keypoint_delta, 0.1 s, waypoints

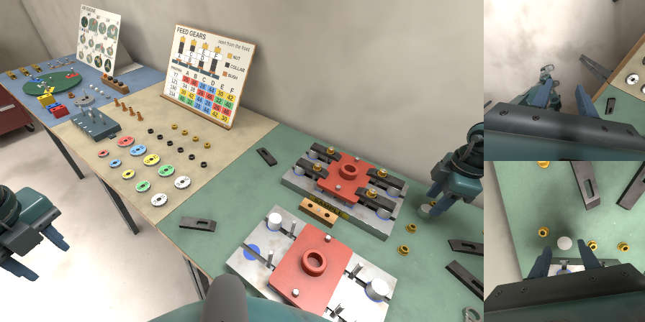R 487 488 362, 0 100 0, -41 0 -91, 50. L -331 394 176, 0 100 0, 43 0 90, 45. Base. Camera 1406, 0 69 72, 100 0 0

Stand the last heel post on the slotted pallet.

R500534500500500500500500500 L500500501501501500501500500 B500500500
